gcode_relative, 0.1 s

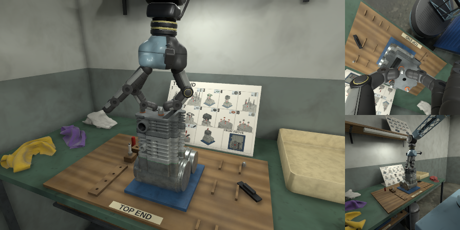R 604 -151 282, -4 6 -100, -59 80 7, 12, tips 0 -19 158, 30 124 157, 0 17 160, -30 122 159. Base. Camera 204 -407 442, 82 45 -35, 48 -88 -1

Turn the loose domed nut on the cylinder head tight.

G91 G1 X0.1 Y-0.2 Z0.4 A0.1 B-0.1 C0.2 S12.9
M100 (thumb) 0.0 1.1 -0.3
